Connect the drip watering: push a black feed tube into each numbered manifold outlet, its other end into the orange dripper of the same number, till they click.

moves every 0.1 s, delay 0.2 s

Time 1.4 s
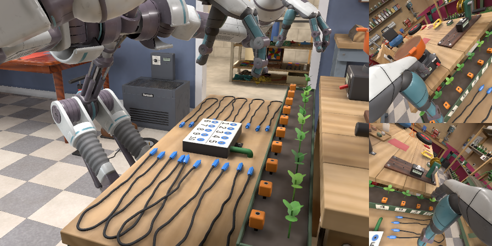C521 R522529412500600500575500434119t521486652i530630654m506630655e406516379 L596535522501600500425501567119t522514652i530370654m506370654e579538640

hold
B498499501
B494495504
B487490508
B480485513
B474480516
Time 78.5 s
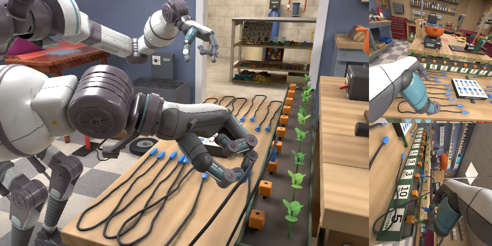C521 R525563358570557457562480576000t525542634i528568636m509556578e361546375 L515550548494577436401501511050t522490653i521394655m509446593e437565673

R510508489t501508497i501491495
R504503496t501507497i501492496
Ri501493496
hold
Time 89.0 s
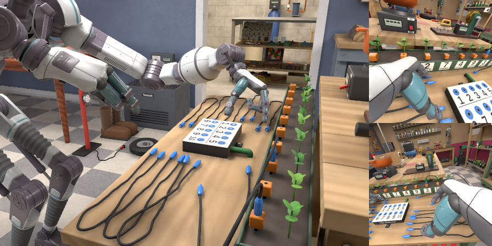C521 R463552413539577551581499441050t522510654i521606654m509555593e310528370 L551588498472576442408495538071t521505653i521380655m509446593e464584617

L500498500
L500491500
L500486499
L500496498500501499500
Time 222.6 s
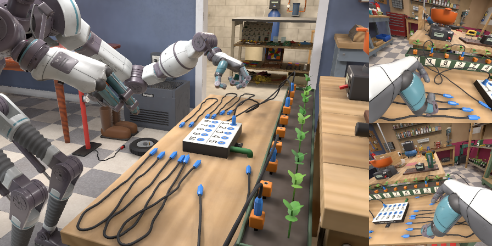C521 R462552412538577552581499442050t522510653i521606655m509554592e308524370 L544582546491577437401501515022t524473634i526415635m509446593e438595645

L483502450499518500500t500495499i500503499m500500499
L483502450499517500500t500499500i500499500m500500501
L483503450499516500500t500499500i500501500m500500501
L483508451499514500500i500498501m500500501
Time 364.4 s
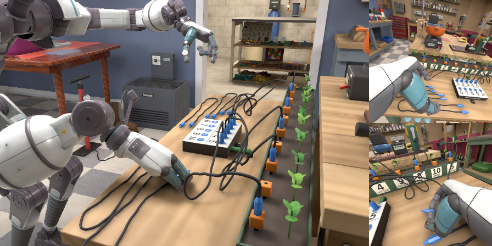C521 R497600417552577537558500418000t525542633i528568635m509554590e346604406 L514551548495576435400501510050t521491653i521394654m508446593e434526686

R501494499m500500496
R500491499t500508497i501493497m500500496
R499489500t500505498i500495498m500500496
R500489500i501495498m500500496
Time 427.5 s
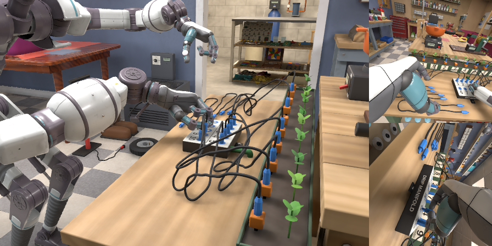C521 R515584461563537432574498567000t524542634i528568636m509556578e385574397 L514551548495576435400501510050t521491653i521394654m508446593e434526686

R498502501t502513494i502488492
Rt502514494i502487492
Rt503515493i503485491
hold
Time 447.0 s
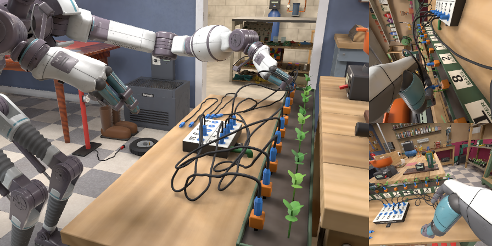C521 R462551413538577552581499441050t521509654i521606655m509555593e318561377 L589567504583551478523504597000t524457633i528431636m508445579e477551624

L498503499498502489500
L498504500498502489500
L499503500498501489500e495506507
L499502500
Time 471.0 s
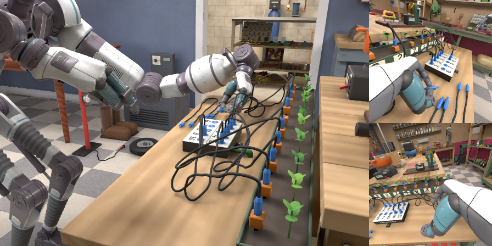C521 R462551413538577552581499441050t521509654i521606655m509555593e318561377 L534592512442577473459501591000t524458633i527431636m509445579e461593593

hold
L499499499
L498492496499502496500t501494498i501507497m500499499
L497485492498504491500
L496483488498506487500t501493497
L494486485497508485500
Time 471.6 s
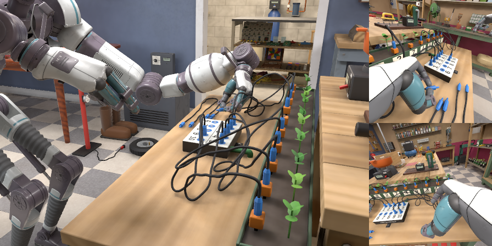C521 R462551413538577552581499441050t521509654i521606655m509555593e318561377 L534590511444578473461503592000t524458633i527431636m509445579e462593593

L494488484496509484500
L493491484496509484500
L493492485496509484500
L493493486496508484500
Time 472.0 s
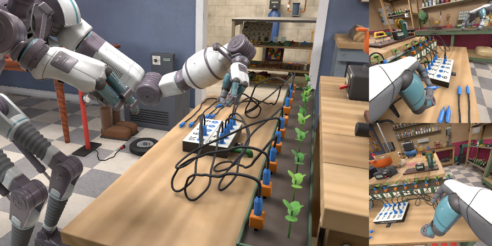C521 R462551413538577552581499441050t521509654i521606655m509555593e318561377 L532584505460588475474515595000t524458633i527431636m509444578e462593591

L493494487496508483500
L493495487496509483500
L492495488496509484500
L492494488496508484500
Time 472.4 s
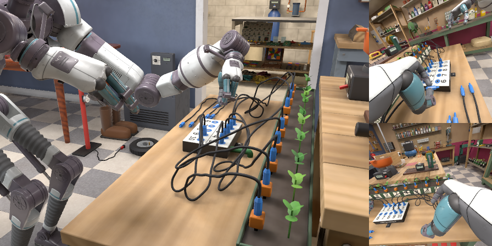C521 R462551413538577552581499441050t521509654i521606655m509555593e318561377 L530582499480594474491525596000t524458633i527431636m509444578e461594590

L492495489496508484500
L492496489496509484500
L491497489497509484500
L491496489496509484500
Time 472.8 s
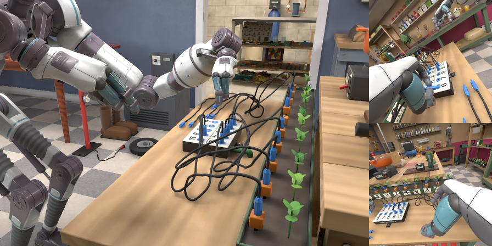C521 R462551413538577552581499441050t521509654i521606655m509555593e318561377 L527579494500595470510530595000t524458633i527431636m509444578e459596590

L491496489496509484500
L491497489496508484500
L490497489496508483500
L490498489496509483500e492509499
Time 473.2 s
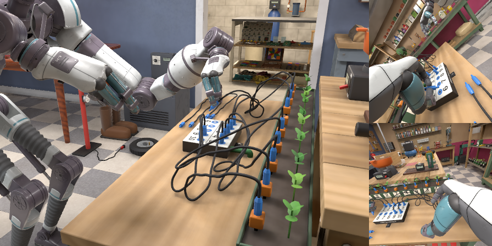C521 R462551413538577552581499441050t521509654i521606655m509555593e318561377 L524578488519591463530530590000t524458633i527431636m509444578e457599591

L491498489496509484500
L491499489496509484500
L490499489496508483500
L490500488497508484500
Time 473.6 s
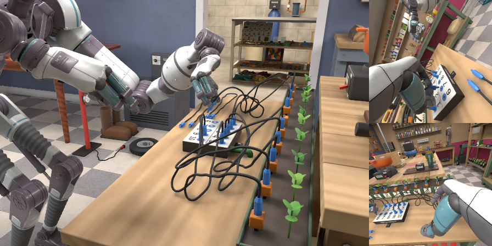C521 R462551413538577552581499441050t521509654i521606655m509555593e318561377 L521576483535582455548526584000t524458633i527431636m509444578e454602591

L491501487497509484500
L492502486496509483500
L493504485496509483500t501492497i502508496
L495506483496508485500t501493497
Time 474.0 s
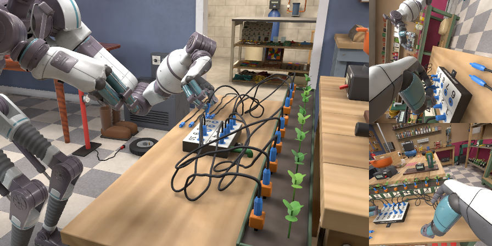C521 R462551413538577552581499441050t521509654i521606655m509555593e318561377 L517576478548569446564515576000t524458633i527431636m509444578e451605592

L501510479497505491500i501507496
L507512478499502496500
L506508486
Lt501491496i502508495
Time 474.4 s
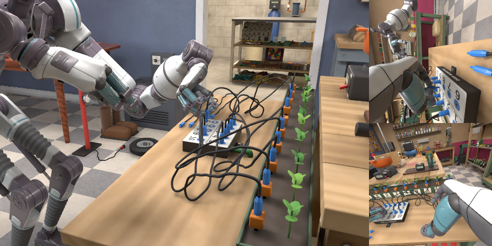C521 R462551413538577552581499441050t521509654i521606655m509555593e318561377 L517579469554557438572507569000t524458633i527432636m509444578e448607590

L500500500t501492497i502508496
Lt501493497i501507496
L500500500
hold
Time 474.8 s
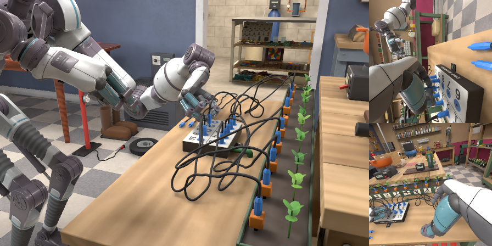C521 R462551413538577552581499441050t521509654i521606655m509555593e318561377 L518580467554557438572506569000t524458633i528432636m509444578e448607588

hold
hold
hold
hold
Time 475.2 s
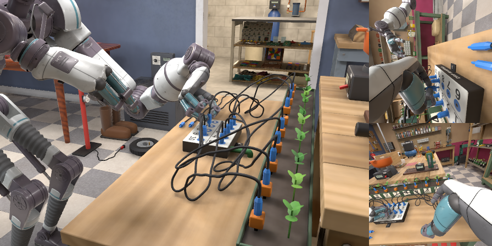C521 R462551413538577552581499441050t521509654i521606655m509555593e318561377 L518580467554557438572506569000t524458633i527432636m509444578e448607588

hold
hold
L499504501
L498507501500499501500
L499506501
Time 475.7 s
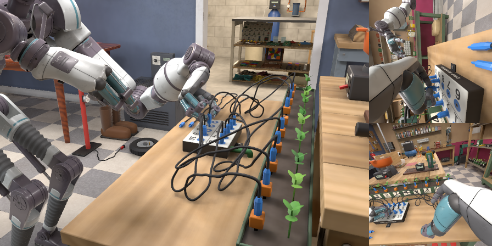C521 R462551413538577552581499441050t521509654i521606655m509555593e318561377 L518580467554557438572506569000t524458633i527432636m509444578e448607588

hold
hold
hold
hold
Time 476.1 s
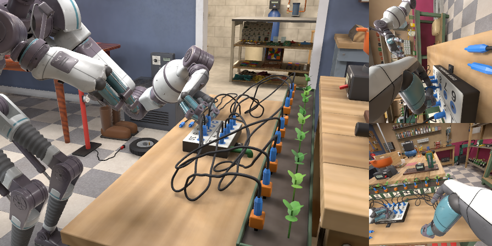C521 R462551413538577552581499441050t521509654i521606655m509555593e318561377 L518582467554557438572507569000t524458633i527432636m509444578e447608589

hold
L499501500
L499502500500501499500
L499503500
L500503500
L500504500
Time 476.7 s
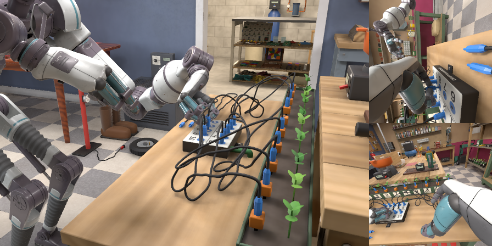C521 R462551413538577552581499441050t521509654i521606655m509555593e318561377 L517583467554557438572506569000t524458633i527432636m509444578e447608589

L500503500e497503498
hold
Lt502491496i502509495
Lt502490496i502510495
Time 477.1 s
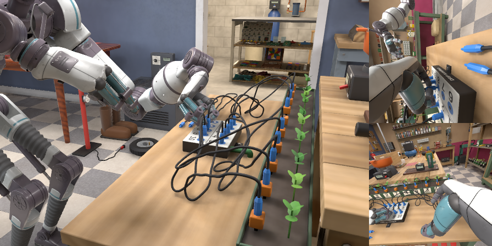C521 R462551413538577552581499441050t521509654i521606655m509555593e318561377 L517584467554557438572506569000t524458633i527431636m509444578e446609589

Lt502488495i502511494
Lt503485493i503514491m500500501
L500502500t504479489i505520487
Li505521486
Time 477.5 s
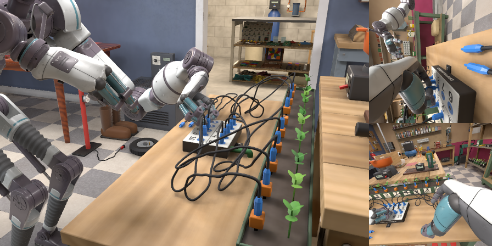C521 R462551413538577552581499441050t521509654i521606655m509555593e318561377 L517584467554557438572506569000t524457633i527431636m509444578e446609588

L500503500t504478488
L500504500500500501500
L501505500499500503500
L501507500498500504500
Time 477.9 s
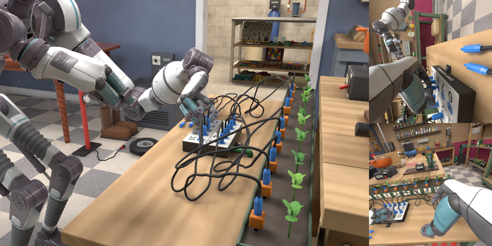C521 R462551413538577552581499441050t521509654i521606655m509555593e318561377 L517584468554557438572506569000t523457633i527431636m509444579e446609589

hold
hold
hold
hold
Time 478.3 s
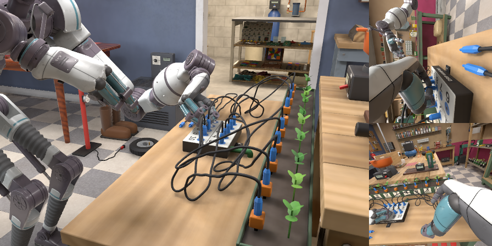C521 R462551413538577552581499441050t521509654i521606655m509555593e318561377 L517585468552557437572510569000t523457633i527431637m509444579e445610588

L500506500499500503500t506472484i507527480
L500508500498500505500t506471482i507528478m500500499
L500510500498500505500
L501511499498500505500t507471482
L501512499498500505500
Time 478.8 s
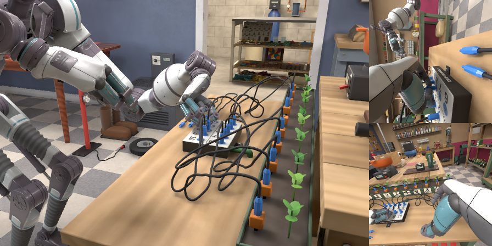C521 R462551413538577552581499441050t521509654i521606655m509555593e318561377 L517585468550558436572514568000t522456633i527431637m509444579e445610588

L501514499498500506500
L500515499498500506500
L500514500498500505500
hold
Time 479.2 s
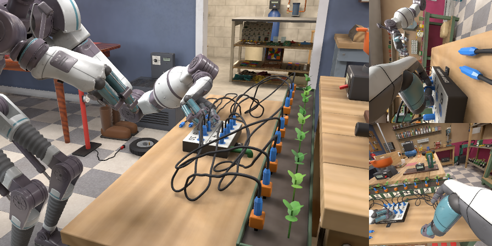C521 R462551413538577552581499441050t521509654i521606655m509555593e318561377 L518587468546559434570522568000t521456633i527431637m509444578e444611587

L500514499500501502500
hold
hold
L500507500500500501500t507478488i505524484
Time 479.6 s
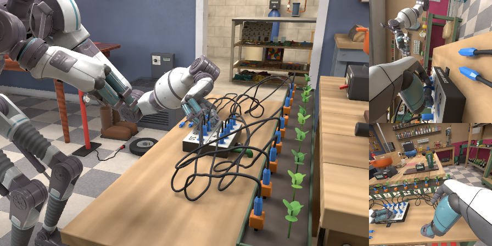C521 R462551413538577552581499441050t521509654i521606655m509555593e318561377 L518587468544559432570525567000t519455632i527430637m509444578e443612587

L500501500t503492497i502509496
L501500500t500501500i500500499
L501499501i500499500
L500498502t500501499
L498495504t500501500i500499500
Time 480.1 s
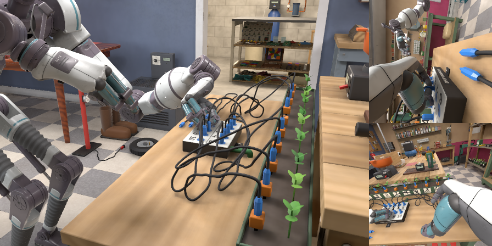C521 R462551413538577552581499441050t521509654i521606655m509555593e318561377 L518587468543560433570525567000t520456633i527430637m509444578e443611587

L496492507t500503500i499497499
L493491510t501507500i498492498m500501504
L487492517t503510501i499490498m500502508
L480493524500499501500t503511502i499490499m500502509
